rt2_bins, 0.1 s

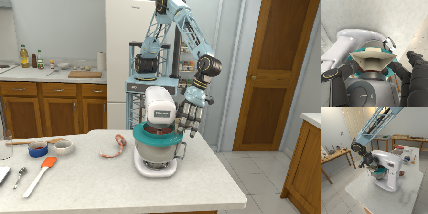R 693 279 243, 10 -34 -93, 96 28 0, 68, tips 0 -51 175, 30 95 176, 0 40 177, -30 95 176. Camera 1677 272 675, -93 -9 -35, -12 99 6

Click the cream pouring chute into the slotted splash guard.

0 128 128 126 128 128 128 166 128 128 128 128 128 128 128 128 128 128 128 128
